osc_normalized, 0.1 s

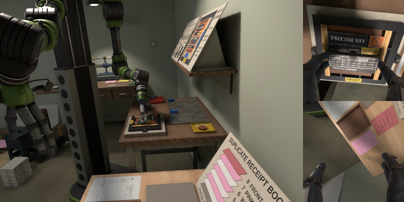R 529 -682 272, 0 0 -100, 100 0 0, 126, tips 0 -75 146, 12 74 147, -12 74 147. L 415 -16 65, -1 1 -100, 49 -87 -2, 114, tips 0 66 146, 12 -65 147, -12 -65 147. Base. Camera 1013 -891 473, -50 82 -29, 86 50 -7

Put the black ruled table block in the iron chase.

[0.000, 0.000, 0.000, 0.000, 0.000, 0.000, -1.00, 0.000, 0.000, 0.000, 0.000, 0.000, 0.000, 0.000, 0.000, 0.000, 0.008, 0.002, -0.006, 0.000, 0.000, 0.000, -0.57, 0.000, 0.000, 0.000, 0.000, 0.000, 0.000, 0.000, 0.000, 0.000, 0.000, 0.000, 0.000]
